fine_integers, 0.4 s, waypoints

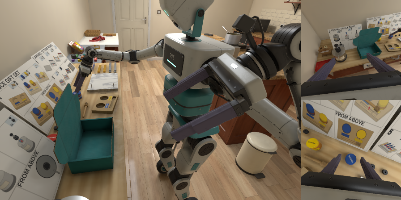R 634 -381 933, 49 7 -87, 14 -99 0, 78. L 322 391 1234, 74 -24 -63, -27 -96 5, 128. Base. Camera 470 652 1450, -28 -80 -54, -95 30 4
63446,-38110,93296,-29889,-2142,-7992,7797,32234,39140,123398,26752,-3287,12681,12800,0,0,0

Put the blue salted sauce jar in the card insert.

63812,-38227,89344,-29915,-2009,-7961,7797,32212,39150,123401,26744,-3287,12682,12800,-1,2,4
